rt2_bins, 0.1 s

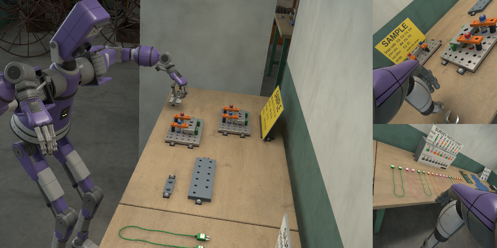R 375 -406 318, 0 0 -100, 92 -38 0, 96, tips 15 -12 123, 21 106 124, 4 106 125, -13 107 122. L 315 597 89, 0 0 -100, -100 3 0, 28, tips 15 -25 125, 24 -68 125, 6 -68 125, -10 -40 66. Base. Camera 1193 -1091 954, -38 79 -48, 88 47 7

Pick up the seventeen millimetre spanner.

0 128 128 128 128 128 128 0 128 128 128 128 128 128 128 128 128 128 128 128 117 143 125 128 128 143 180 128 128 128 128 128 128 128 128 128 128 128 128 128 128 128
